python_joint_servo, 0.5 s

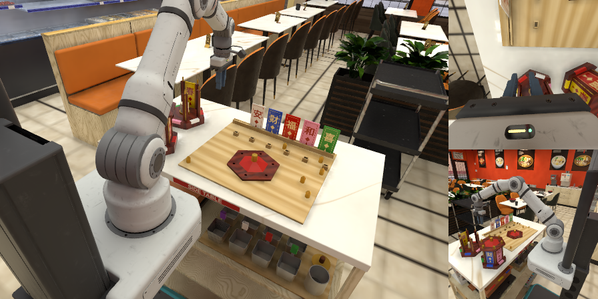R joints -12 42 74 0 63 100, 693 137 1092, 1 0 -100, -100 -4 -1, 24. Torso joints 606. Base. Camera -255 -366 1528, 73 36 -58, 48 -88 6
arm.servo_j([-0.212, 0.738, 1.297, 0.002, 1.098, 1.738])
arm.gripper.move(0.024)
torso.move(0.606)
base.move(0.000, 0.000, 0.000)

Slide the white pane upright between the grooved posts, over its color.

arm.servo_j([-0.009, 0.684, 1.453, -0.005, 1.000, 1.628])
